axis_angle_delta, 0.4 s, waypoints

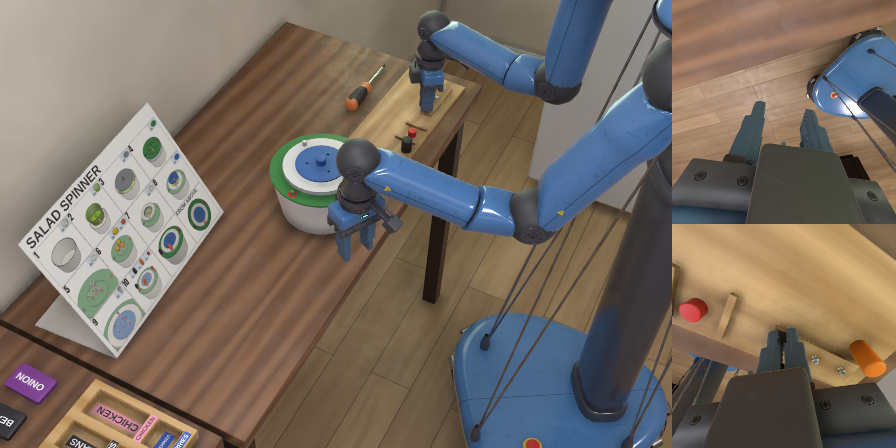R 320 -454 31, 0 0 -100, 7 -100 0, 8. L 541 117 177, 0 0 -100, -86 -51 0, 41. Base. Camera 651 1219 1458, -5 -67 -74, -100 6 0

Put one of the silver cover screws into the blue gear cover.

right position: 2.0 2.0 4.4; gripper: 0.0
left position: 0.0 0.0 0.0
base: 0.0 0.0 0.0
